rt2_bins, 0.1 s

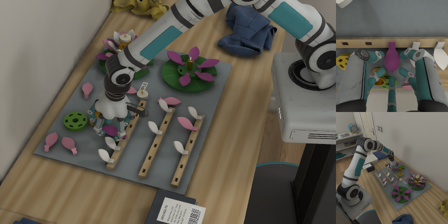R 677 112 52, 19 -5 -98, 93 34 16, 55, tips 0 -43 147, 41 -13 147, 16 21 147, -22 29 147, -25 -8 147. Base. Camera 488 1230 1246, 0 -71 -71, -100 -3 3

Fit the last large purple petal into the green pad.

0 129 128 126 128 128 128 167 128 128 128 128 128 128 128 128 128 128 128 128 128 128 128 128 128 128
